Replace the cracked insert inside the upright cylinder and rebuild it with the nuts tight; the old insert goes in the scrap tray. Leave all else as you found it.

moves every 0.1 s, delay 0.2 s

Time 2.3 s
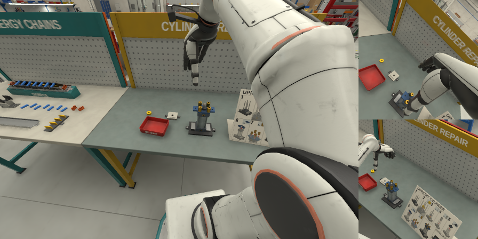C543 R513554382500600500485500599136t521485675i530648677m506649678r482650673l460647646e534531256

hold
B498497500
B492490500
R502499499 B484479500
B477469500
B471461500
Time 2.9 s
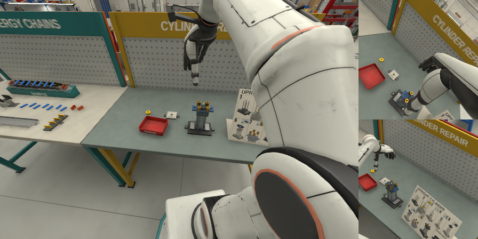C543 R513554382501600499485501599136t521485675i530648677m506649678r482650673l460647646e533531257

B466456500
B463452500
B462450500
B462450500
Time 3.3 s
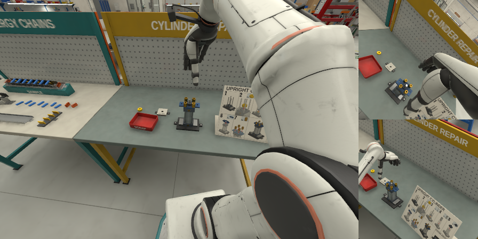C543 R513554382500600499485501599136t521485675i530648677m506649678r482650673l460647646e531531258

B465453500
B468458500
B474466500
B481475500
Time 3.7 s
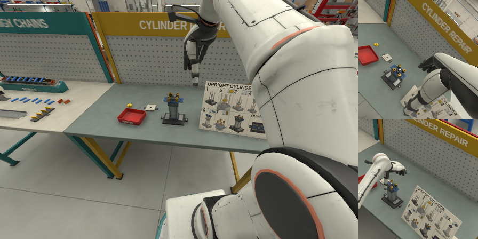C543 R513554382500600500485500599136t521484675i530648677m506649678r482650673l460647646e531531258

B488483500
hold
hold
hold
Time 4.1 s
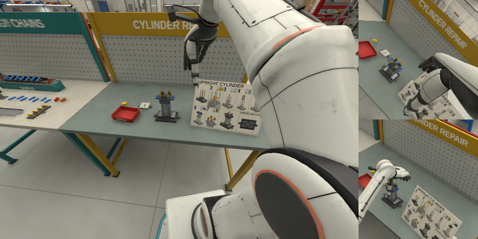C543 R513554382500600500485500599136t521484675i530648677m506649678r482650673l460647646e533531257

hold
hold
hold
Ri498500500m500488500r500497501
Ri496500500m500457491r500465500l501486506
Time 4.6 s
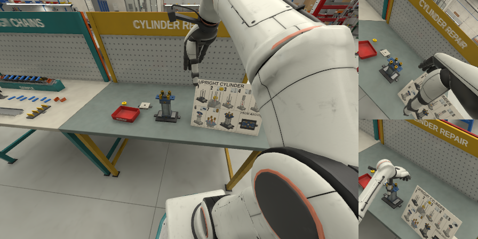C543 R513554382500600500485501599136t521484675i530648677m506649678r482650673l460647646e534531256

Ri493500499m501425462r501423476l505444506
Ri494500499m503430441r503417439l510413476
Rm505460440r504447424l508428440
Rm504488468l505465438
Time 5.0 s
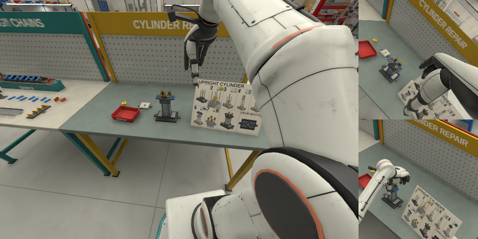C543 R513554382500600499485501599111t521485675i524648677m503586655r482589662l463609655e534531256

Rm500497490l501497462
Rm500499495r500501495l501501491
Rl501500497
Rr500500499l500500497
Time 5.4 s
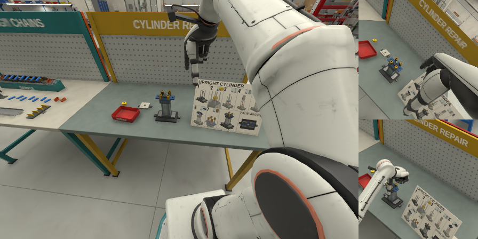C543 R513554382500600500485500599100t521484675i522648676m509562610r486557595l470555588e534531256

Rl500500497
Rl500501498
hold
hold
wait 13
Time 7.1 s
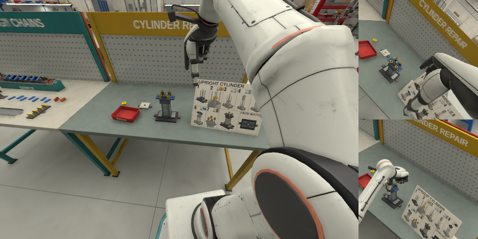C543 R513554382500600500485501599100t521484675i522648676m509562605r486557594l469555585e534531256

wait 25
R497501503500501500500t500502501i499498501
R493503507500502500500i499494502
R489508511500504500500t500505501
R488512513501505500500t500505501i500493501
R486516515501505500500t500507500i500494500
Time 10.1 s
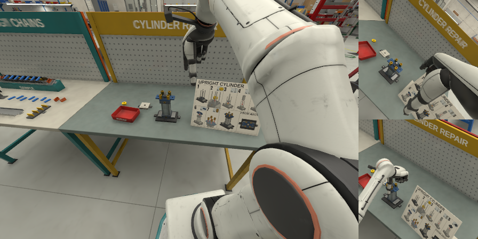C543 R511555384500600499487501599096t522486676i521645677m509562605r486557594l469555585e534531258

R486516515501504500500t500508500i500495500
R486517515501504500500t500505500i500495500
R485518514501505501500t500506500i500495500
R486519514501505501500t500506500i500495500
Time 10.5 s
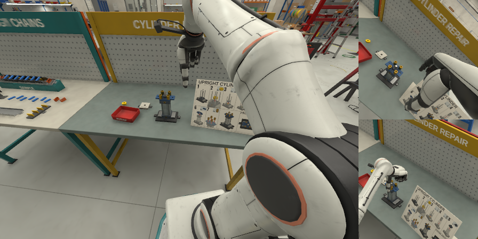C543 R505562391501600500494500600082t522496676i521637678m509562605r486557594l469555585e533531262

R486521514501505500500t500508500i500493500
R486521514501505500500t500510500
R486523514501505500500t500507500i500493500
R486526515501504500500t500510500i500495500
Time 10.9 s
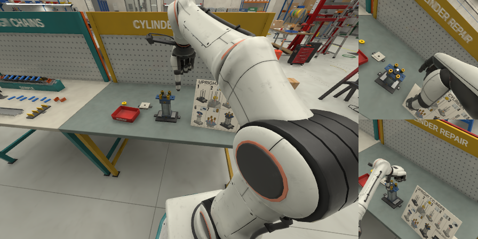C543 R498571398501600500502500600071t522503677i521629678m509562605r486557594l469555585e532531267

R486529514501504500500t500506500i500493500
R487534512501504501500i500495500
R491538510501504501500t500504500i500495500
R495534506t500504500i500495500
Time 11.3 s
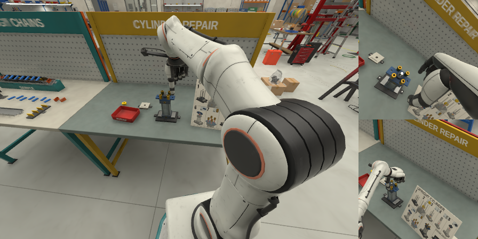C543 R492583404501600501509499600057t522513677i521621678m509562605r486557594l469555585e530532273

R499525501t500499500i500499500
R501512498t500511499i501488499m500500498r500500498l501500498
Rt500502500i500498500m500500501r500501500l501500500
R501499499t500512499i501488499m500500499r500500499l501500499
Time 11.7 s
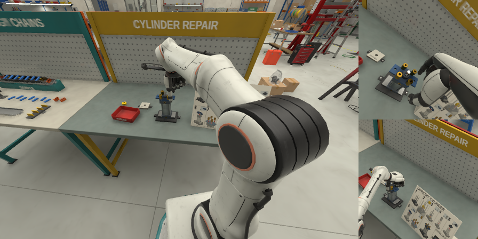C543 R490597406500600501512499599052t522516677i521617678m509562605r486557594l469555585e529532276

Rt499496500i499504500m500500501r500500501l500500501
hold
hold
hold
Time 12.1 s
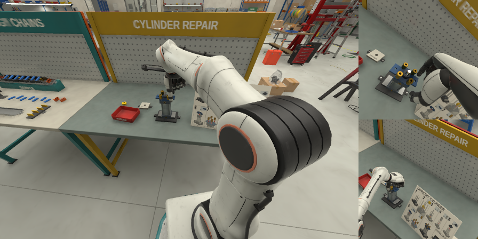C543 R490597406500600501512499599042t521522676i522610677m509562605r486557593l470555584e529532275

hold
R502498499
hold
hold
hold
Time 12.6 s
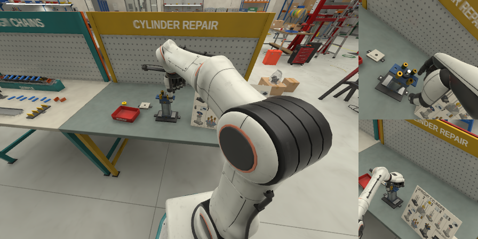C543 R490596406500600501512499599049t521518676i521614678m509562605r486557594l470555585e529532275

R485499498
R469499497
R463499500500500499500
R459499502i504492501
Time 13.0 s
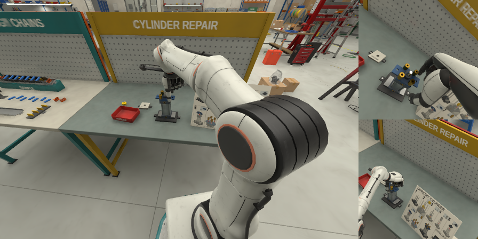C543 R486596406500600501512499599050t521518676i519617677m509562605r486557594l470555585e528532276

R462500501i504487501
R469499505i501497500
R477499522i505492500
R495500536i504487500
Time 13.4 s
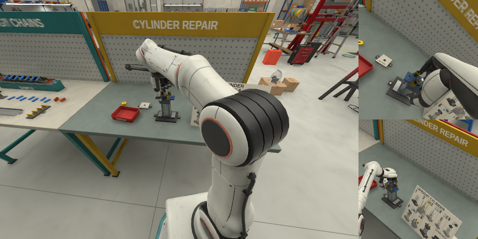C543 R472596408502600502514498599054t521518676i518624678m509562605r486557594l470555585e523534282

R519500528i500498500
R532499508i499501500
R538497496t497502500
R541498496t488505500
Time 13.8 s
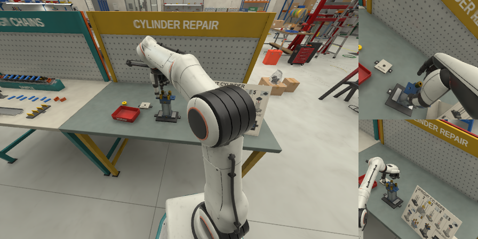C543 R472597418501600500512500599051t529515676i522612678m509562605r486557594l470555585e519537292

R543499498t487511500i500501500
R535500494t495506500
R523500477t485507500
R509499462t484512500
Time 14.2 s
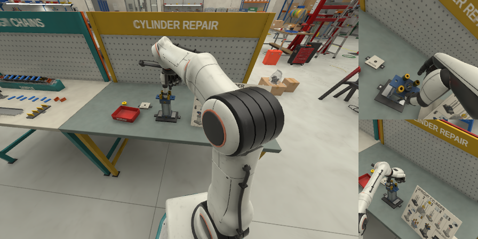C543 R486596416499600501513499599054t536512676i522614678m509562605r486557594l470555585e525534286

R485498471t495505500
R471499491t501499500
R465501502t502498500
R459500503i504494501
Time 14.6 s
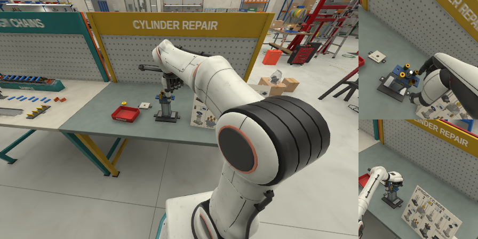C543 R486596406501600502513498599047t519521677i519617677m509562605r486557594l470555585e528532276

R461500501i504487501
R469499505i501496500
R478499522
R496500536i503487500
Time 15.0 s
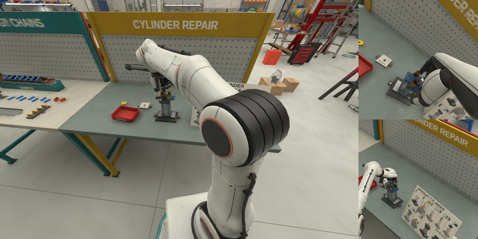C543 R472596408502600502514498599053t521519676i518624678m509562605r486557594l470555585e523534282

R518500528i500498500
R531499508i499501500
R538497497
R542498496i499502500
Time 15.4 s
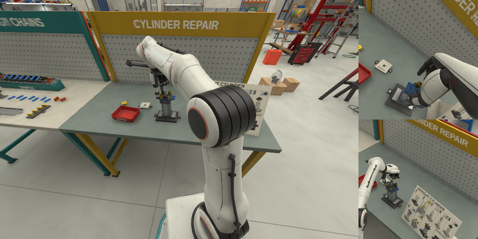C543 R473597418501600500513500599050t533515677i522613678m509562605r486557594l470555585e520536291

R544499498t487510500
R535499494t494506500
R523500477t485508500
R507499463t484514500
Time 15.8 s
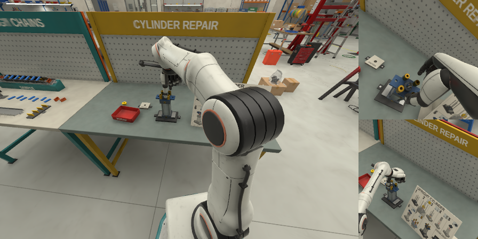C543 R488596416500600501513499599059t534508677i521614678m509562605r486557594l470555585e526534285

R485499470t497505499
R471499490t502500500
R466500502t503498500
R459500503i504493501
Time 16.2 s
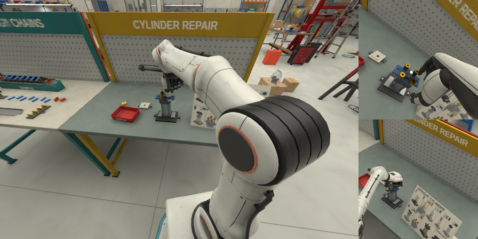C543 R485596406501600502513497599049t518521676i518621677m509562605r486557594l470555585e527532277

R461500501i504487501
R468499505t501499500i501497500
R477499522i505492500
R496500536i503487500
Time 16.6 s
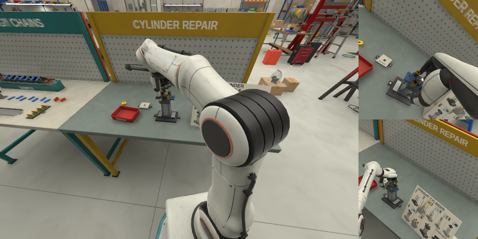C543 R472596408502600502514498599052t521519677i518624678m509562605r486557594l470555585e523534282

R519500528i500497500
R531499508i499501500
R537497496
R541498495t487503500
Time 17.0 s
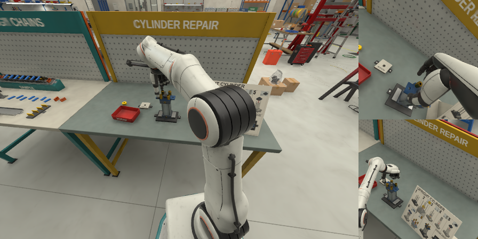C543 R472597418501600500512500599050t529516677i522612678m509562605r486557594l470555585e519537292

R544499498t482510500i500501500
R536499495t493507500
R523500480t486510499
R510499467t485515499
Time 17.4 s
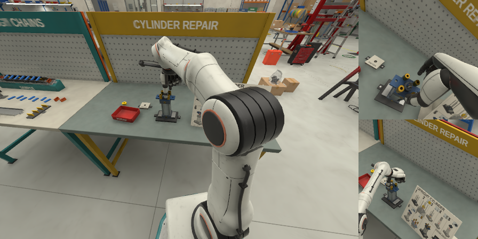C543 R486596416499600501513499599058t533509677i521614678m509562605r486557594l470555585e524534286

R499499473t499503500
Rt503498500
R501500499t505497500
Rt503498500
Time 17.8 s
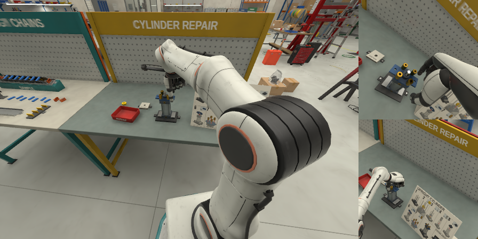C543 R489596407500600502512498599046t517521676i521614678m509562605r486557594l470555585e529532276

R499499499
R486499499
R473499499
R466499501
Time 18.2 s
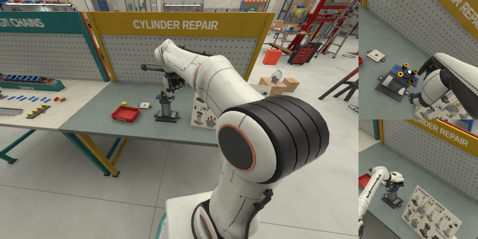C543 R488596407501600501512499599049t521518676i521614678m509562605r486557594l470555585e528532276

R461500502
R463500501i502490500
R468499505i500498500
R479499519i504492500
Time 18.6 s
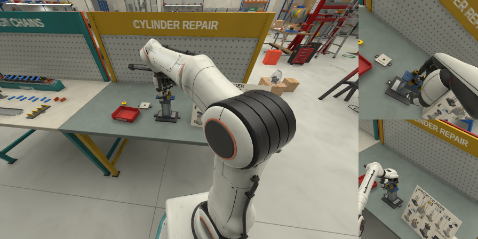C543 R475596408502600501513499599050t521518676i519618678m509562605r486557594l470555585e524533281

R497500532i502490500
R518499524i500498500
R531499507i499501500
R537497496
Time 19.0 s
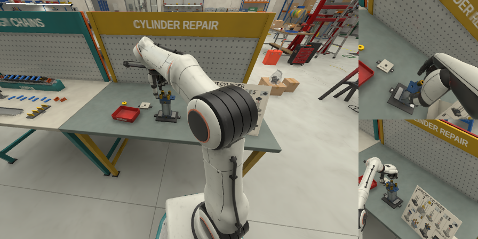C543 R470597418501600500512500599049t525517677i522612678m509562605r486557594l470555585e519537292

R541498496t488505500
R542499498t487512500
R535500493t497504500
R523500479t487508499
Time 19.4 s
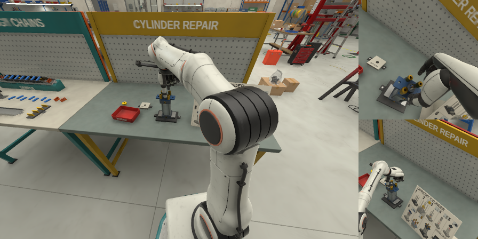C543 R484596416500600501513499599054t531513677i521614678m509562605r486557594l470555585e525534286

R506499467t490512499
R484498473t499502500
R472499491t503499500
R466500502
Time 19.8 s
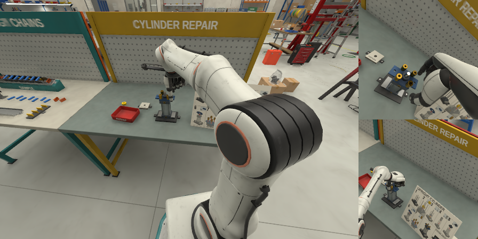C543 R488596407500600502512498599046t517520676i521614678m509562605r486557594l470555585e528532277

R460500504i504493501
R462500502t501499500i504489501
R469499505i501498500
R479499518i503492500
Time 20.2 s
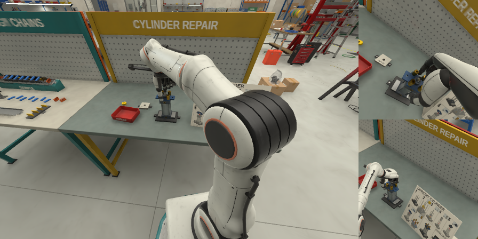C543 R475596408502600501513498599049t521519676i519618678m509562605r486557594l470555585e524533281

R497500531i502490500
R518500525i500499500
R531499507
R537497496i499502500
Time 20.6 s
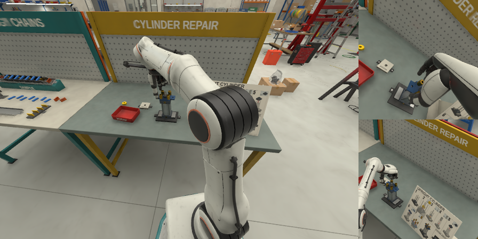C543 R469597417502600501512499599047t522518676i522612678m509562605r486557594l470555585e519536290

R541498496t488505500
R542499498t488511500
R534499494t496504500
R523500479t488508500
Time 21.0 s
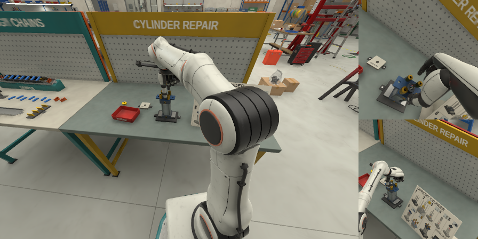C543 R483596416500600501512499599052t527514677i521614678m509562605r486557594l470555585e523535287

R506499467t491512499
R484498474t500502500
R472499491t503499500
R466501502
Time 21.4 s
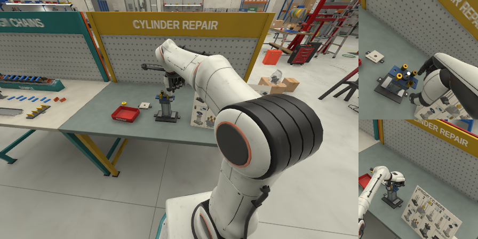C543 R488596407500600502512498599046t517521676i521614678m509562605r486557594l470555585e528532277

R460500503
R462500501t501499500i503489500
R469499505i501497500
R479499519
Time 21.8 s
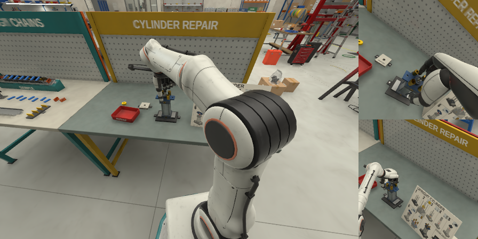C543 R475596408502600501513498599050t521519677i519618678m509562605r486557594l470555585e524533281

R496499532i503489500
R518499524i500499500
R531499507
R537498496i499502500
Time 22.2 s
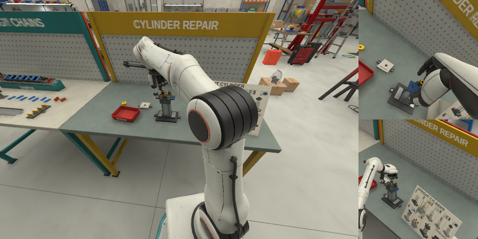C543 R469597417502600501512499599047t522518677i522612678m509562605r486557594l470555585e519537291

R542499496t488504500
R542499498t487511500
R534499494t496504500i500501500
R523499481t487509499
